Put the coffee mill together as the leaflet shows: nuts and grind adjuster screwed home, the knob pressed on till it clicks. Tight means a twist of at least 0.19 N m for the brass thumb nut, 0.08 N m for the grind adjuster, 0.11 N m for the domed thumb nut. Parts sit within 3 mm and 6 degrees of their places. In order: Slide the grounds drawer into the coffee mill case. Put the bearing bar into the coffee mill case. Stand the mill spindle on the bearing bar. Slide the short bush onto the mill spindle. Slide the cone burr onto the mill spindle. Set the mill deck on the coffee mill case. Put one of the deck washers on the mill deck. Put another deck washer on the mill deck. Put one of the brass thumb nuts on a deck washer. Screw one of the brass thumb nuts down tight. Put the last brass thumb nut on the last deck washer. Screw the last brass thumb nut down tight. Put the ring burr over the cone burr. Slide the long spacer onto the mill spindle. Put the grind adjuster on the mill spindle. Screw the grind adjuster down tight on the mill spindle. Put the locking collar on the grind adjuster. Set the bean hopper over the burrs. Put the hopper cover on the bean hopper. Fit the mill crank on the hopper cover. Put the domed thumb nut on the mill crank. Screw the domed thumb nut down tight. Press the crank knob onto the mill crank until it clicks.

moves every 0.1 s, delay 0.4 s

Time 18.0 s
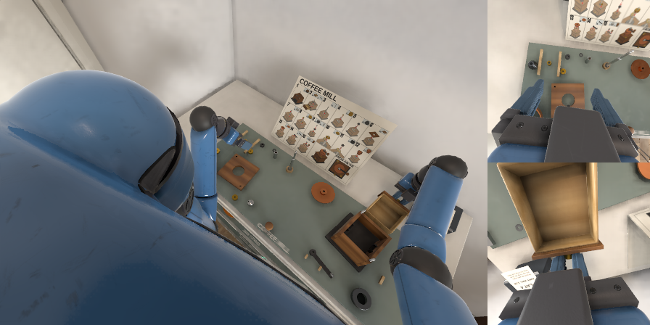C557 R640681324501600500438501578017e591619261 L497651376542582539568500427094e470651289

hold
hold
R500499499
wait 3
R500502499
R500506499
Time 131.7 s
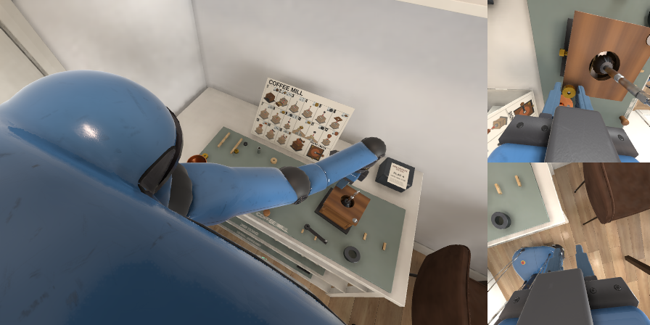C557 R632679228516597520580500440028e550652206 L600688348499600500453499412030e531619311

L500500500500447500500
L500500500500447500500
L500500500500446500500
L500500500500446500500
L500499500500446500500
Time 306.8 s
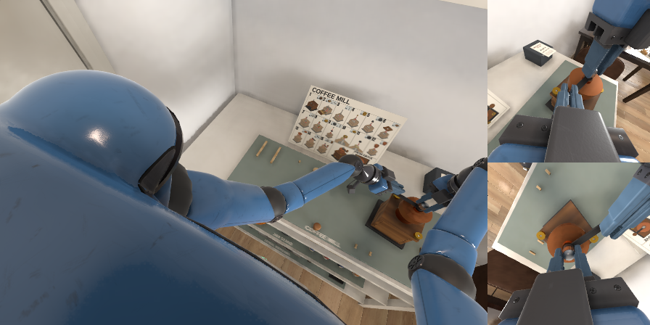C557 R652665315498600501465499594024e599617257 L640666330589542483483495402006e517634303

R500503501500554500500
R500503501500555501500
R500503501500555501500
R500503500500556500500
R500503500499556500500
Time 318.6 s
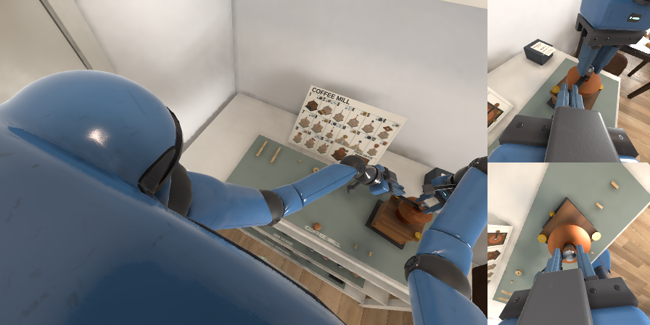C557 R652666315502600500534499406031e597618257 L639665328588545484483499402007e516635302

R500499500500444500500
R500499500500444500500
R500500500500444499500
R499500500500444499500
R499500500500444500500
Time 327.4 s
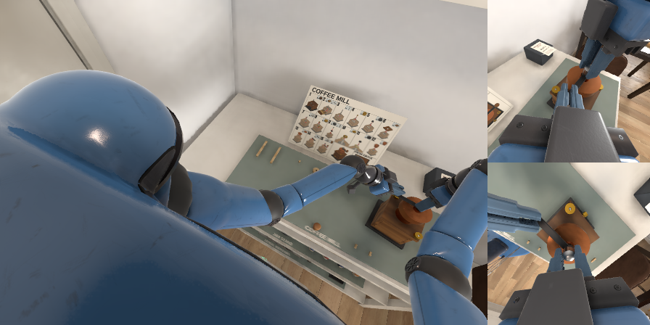C557 R652667315501600502599499512024e597619257 L639665328588545484483499402007e515635302

R499500499500557500500
R499500499500556500500
R499500500500556500500
R500500500500556500500
R500499500500557501500
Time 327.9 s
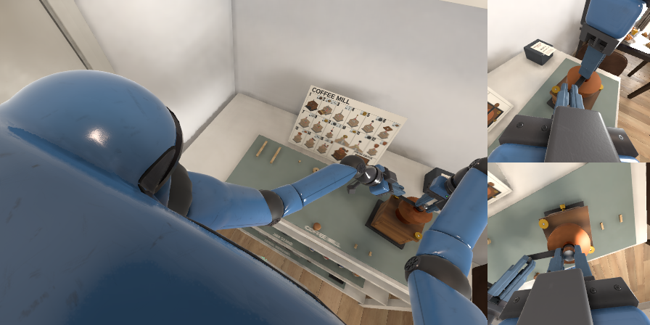C557 R652667315502600500565499424024e597618257 L639665328588545484483499402007e515635302

R499500499500557501500
R499500500500556500500
R499500500500556500500
R499500500500556500500
R500500500500556500500
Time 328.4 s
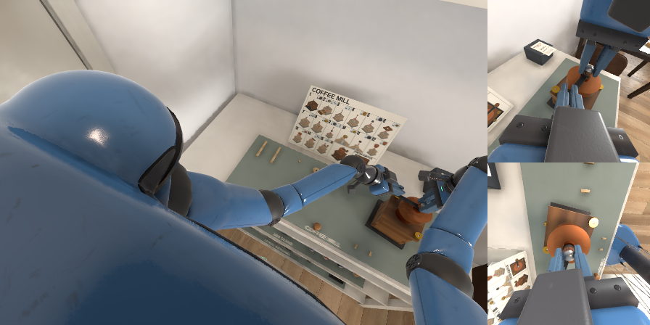C557 R652667315501600498452499412024e598617258 L638665328588545484483499402007e515635302

R500500500500557500500
R499500500500557500500
R499500500500552500510
R499500500500532500507
hold
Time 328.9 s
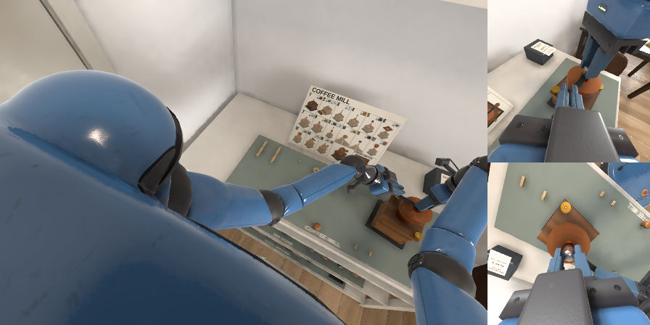C557 R652667315499600498400499502024e598616258 L639665328588545484483499401007e516635302

hold
R500499500500500501500
hold
hold
hold
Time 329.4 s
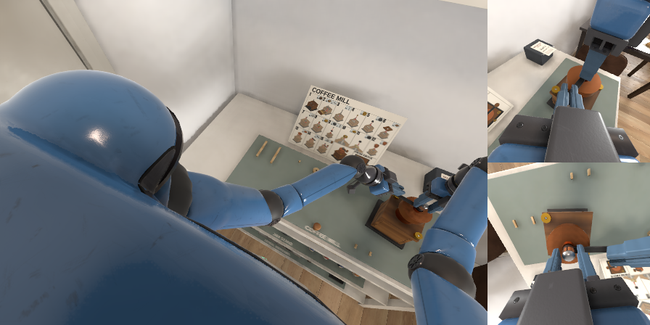C557 R652667315498600499413499549033e598617258 L639665328588545484483499402007e515635302

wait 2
R500500500500476499500
R500500500500452499500
R500500500500444500500
R500499499500444500500
R500499499500444500500
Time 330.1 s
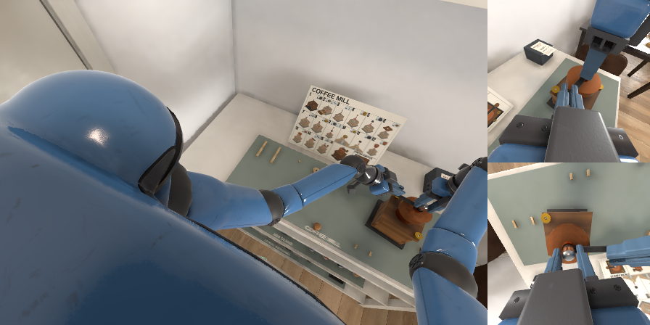C557 R652667315498600499413498550031e599616258 L639665328588545484483499402007e516635302

R500500500500444500500
R500500500500444500500
R500499500500443500500
R500499500500443500500
R500500500500444500500
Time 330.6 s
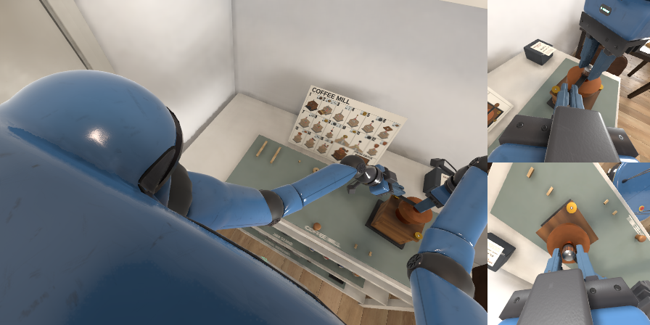C557 R652667315500600498418499443031e598617258 L639665328588545484483499402007e516635302

R500500500500444500500
R500500500500444500500
R500500500500444500500
R500500500500444500500
R500499500500444500500
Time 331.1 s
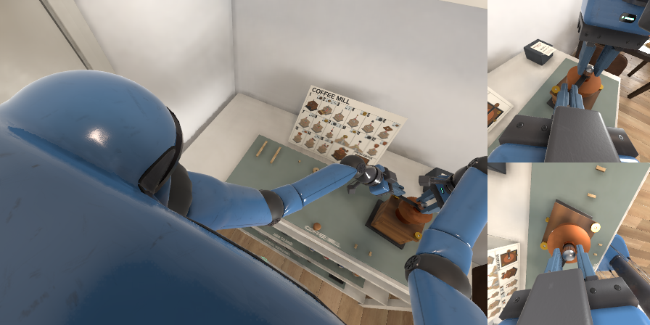C557 R652667315502600499513499401031e597618257 L639665328588545484483499402007e516635302

R500499500500444500500
R499500500500444500500
R499500500500444500500
R500500500500443500500
R500499500500443500500
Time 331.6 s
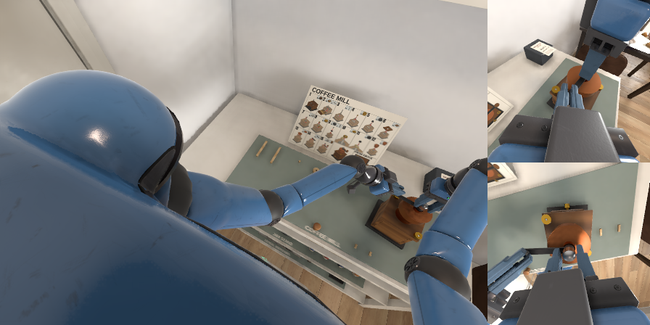C557 R652667315501600501594499466031e597619257 L639665328588545484483499402007e516635302

R499499500500444500500
R499500500501444500500
R499500500501444500500
R500499499500448499479
R500499500500468499500
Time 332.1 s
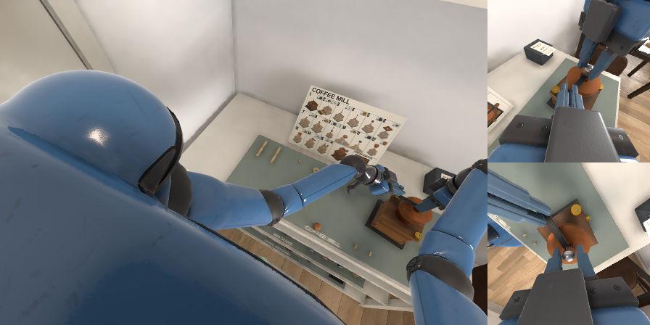C557 R652667315499600502573500568031e598618257 L639665328588545484483499402007e515635302

R500500500500489500500
hold
hold
hold
R500499500500504500500
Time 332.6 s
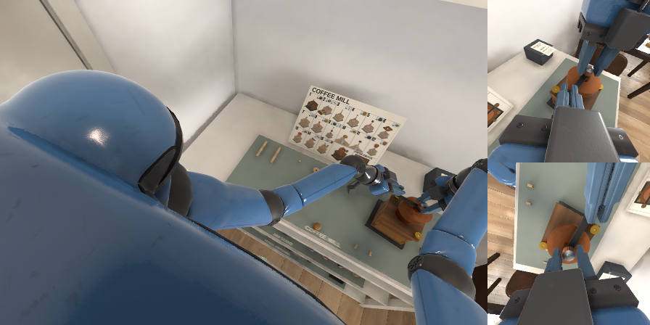C557 R652667315498600501501499600031e598617257 L639665328588545484483499402007e515635302

R500499500500524500500
R500499500500546500500
R500499500500555500500
R500499500500556500500
R500499500500556500500
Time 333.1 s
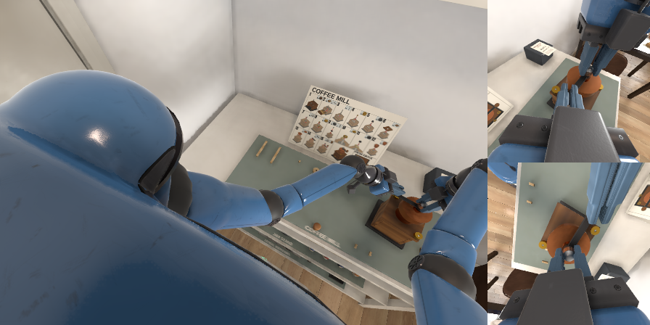C557 R652667315498600501507499600023e598617257 L639665328588545484483499402007e515635302

R499499500500556500500
R500499500500556500500
R500499500500557500500
R500499500500557500500
R500499500500556500500
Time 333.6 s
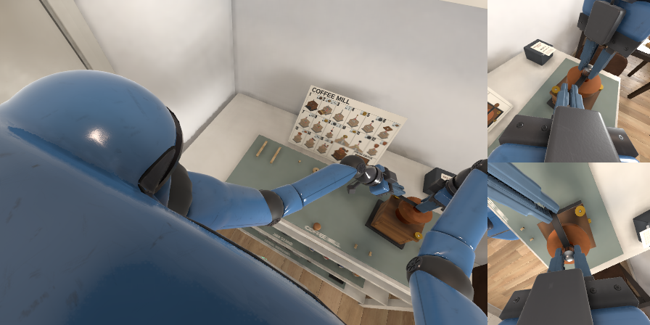C557 R652667315500600502590499543023e597619257 L639665328588545484483499402007e515635302

R500499500500556500500
R500499499501556500500
R499499499501557500500
R499499499500557500500
R500499500500556501500
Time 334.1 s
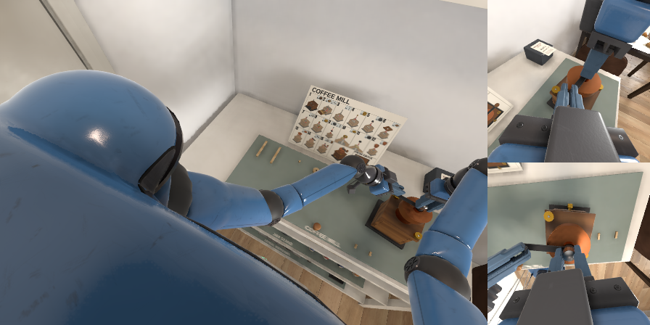C557 R652667315502600500580499440023e597618257 L639665328588545484483499402007e515635302

R500499500500555501500
R499499500500549500500
R499499500500541500500
R499499500500538500500
R499499500500538500500
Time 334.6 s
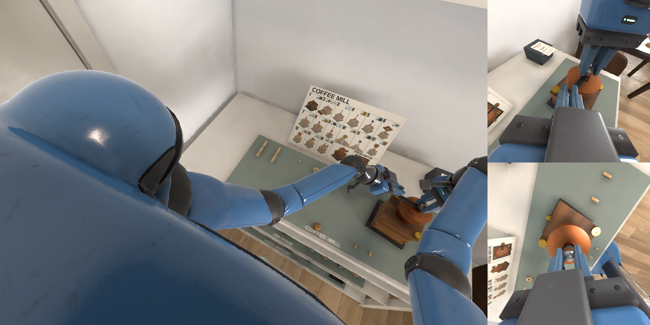C557 R652667315501600498484499401023e598617258 L639665328588545484483499402007e515635302

R499499500501537500500
R500499500501537500500
R500499500500538500500
R500499500500539500500 L499500498500500501500
R500499500500539500500
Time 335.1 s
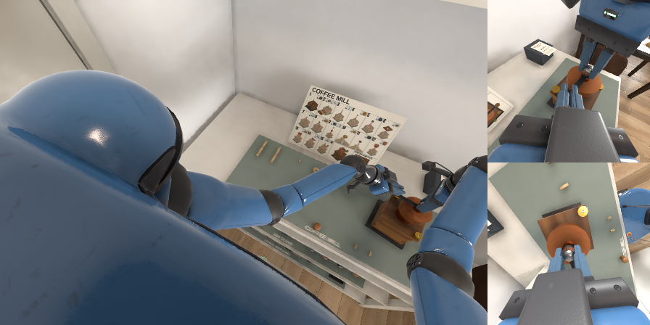C557 R652667315500600498419499442023e598617258 L638665329588545484483499402007e515635302

R500499500500539500500
R500499500500539500500
R500500499500533500500
R500500499500505500500
R500500499500478500500
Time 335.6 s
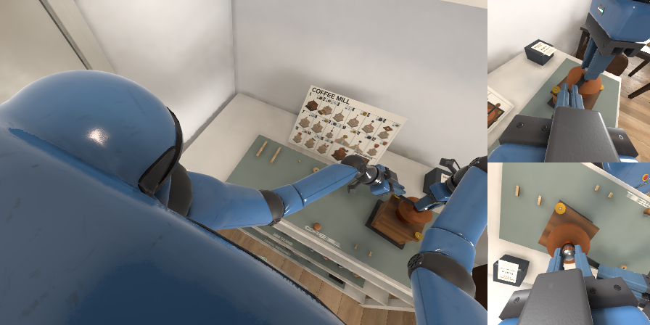C557 R652667315499600498401499510025e598617258 L639665328588545485483499401007e515635301

R500500499500480500500 L499500500
R500500499500493500500
hold
hold
R500500500500500500513 L500500500500500500516
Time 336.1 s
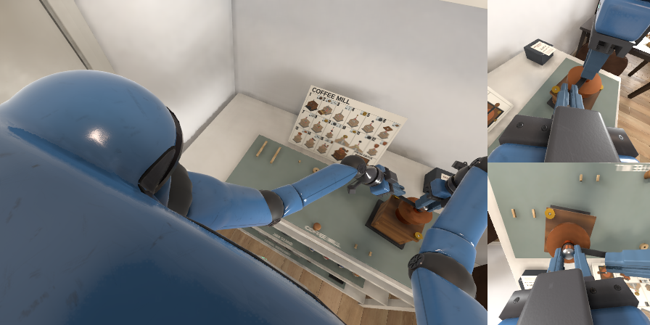C557 R652667315499600499403499523023e598617258 L639665328588545484483499401007e516635301

hold
hold
hold
hold
hold
R499498499 L497498500
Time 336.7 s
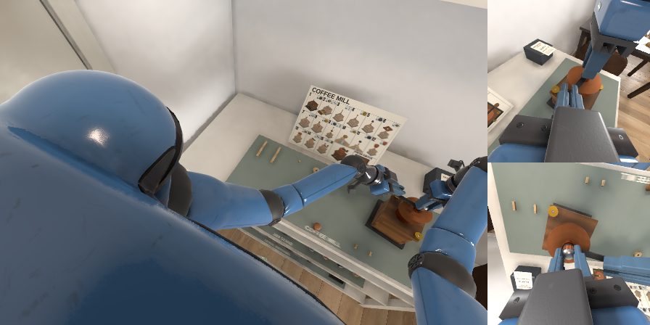C557 R652667315499600498402499521029e598617258 L639665328588545484483499402007e516635302

R499495499 L492498501
R500493500 L484498503
R500490501 L477496504
R499490500 L478496504
R499492500 L484497503
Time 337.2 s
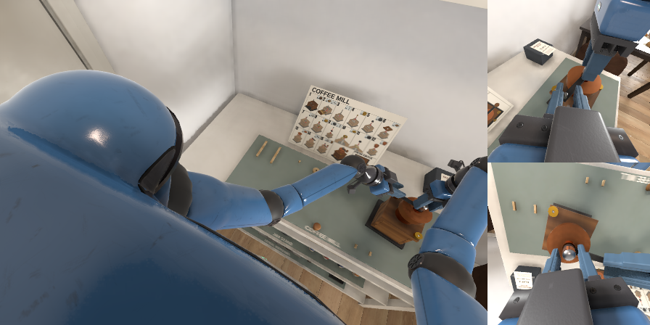C557 R652666315499600499402499521036e598617258 L638665328588545484483499402023e514636301

R500495500 L491498501
hold
hold
hold
hold
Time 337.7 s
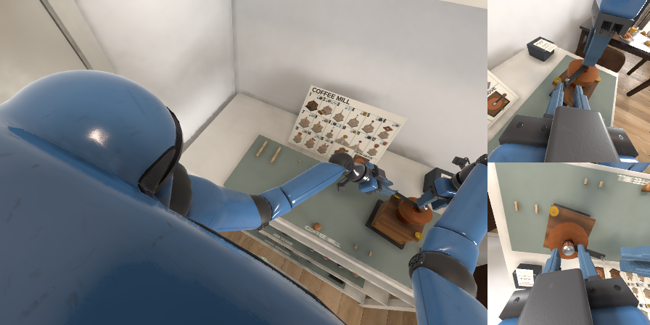C557 R652662315499600499402499521036e599616258 L628664330588545484483499402023e507640300

hold
L499499500
R499499499 L499499500
hold
hold
R500500500
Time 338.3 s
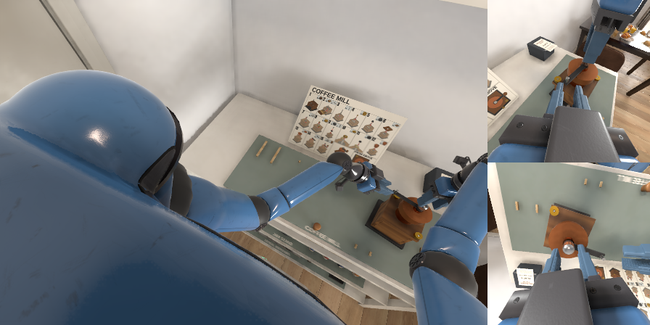C557 R652662315499600499402499521036e599616258 L627663330588545484483499402023e507641300

hold
R499499500500499500508 L498499500
R493496499 L492500504500498502500
R485494499500497500500 L483502509501495504500
R470495499502494498500 L467504515501492506500
R454498499504491497500 L453506522501490509500
R445509498504489497500 L445507526500488511500
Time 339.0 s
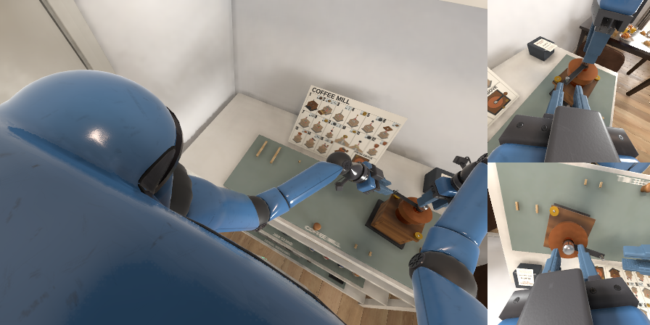C557 R651661315499600499402499520036e598617258 L626663330588546485483499401023e505641299

R441522497502488498500 L441507527500487512500
R442533496498489501500 L441508526500488512500
R445539496496489504500 L441508525499488511500
R447542497497489503500 L440508524498488511500
R447542497498490501500 L439508522498488511500
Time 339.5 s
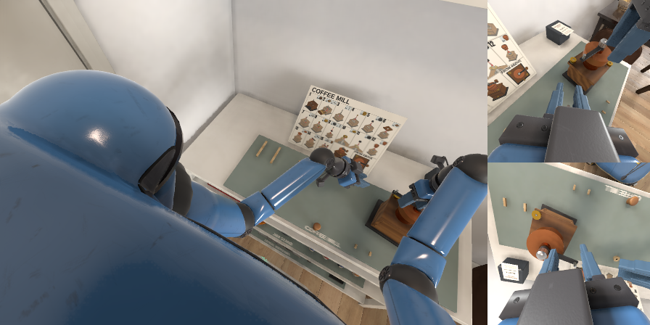C557 R630663314503600504400503505044e581633250 L604667341580559500501499400023e491647295

R447540497500490501500 L438507519498489511500
R447540497501490501500 L437506517498489510500
R450538497501490500500 L437506516497489510500
R456534497500491500500 L436507514497489510500
R468525498500493500500 L436507512497490509500
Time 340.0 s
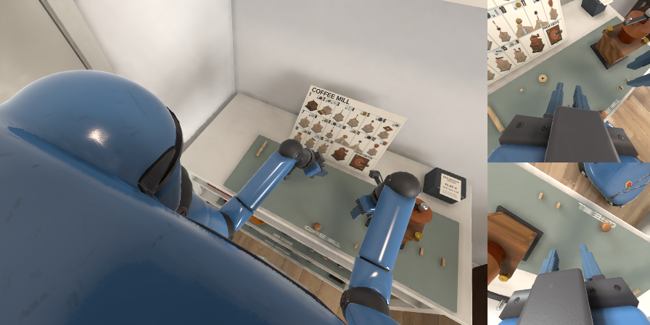C557 R599685312500600499401500484044e564644240 L569671354564575515524499403023e478650289

R481515499501496501500 L436507510496490509500
R491507500 L436506508495489510500
R498501500500500500500 L436506506495489510500
R500499500 L435506504495490509500
L435506502495490509500
